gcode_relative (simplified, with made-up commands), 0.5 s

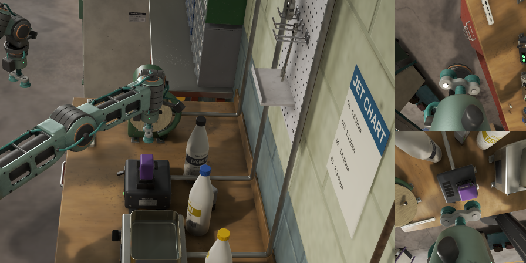R 743 -282 245, 1 1 -100, -77 -64 -1, 40. L 623 123 303, 0 0 -100, 0 -100 0, 40. Camera -481 -1177 1474, 67 40 -62, 57 -81 10

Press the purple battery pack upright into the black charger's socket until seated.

T1 G91 G1 X-1.8 Y-0.2 Z0.0
T2 G91 G1 X0.0 Y0.1 Z0.0
